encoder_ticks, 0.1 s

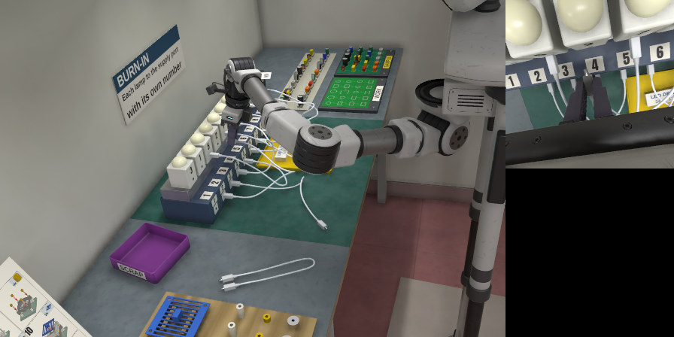R joints -51 102 79 97 89 90 130, 807 11 154, 26 2 -96, 4 -100 -1, 11. Torso joints 561. Base. Camera 209 1192 926, 35 -75 -56, -93 -34 -13
1471,3204,2942,3152,3059,3075,3528,11,561,0,0,2048

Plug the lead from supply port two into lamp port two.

1499,3189,2966,3126,3087,3048,3538,0,561,0,0,2048
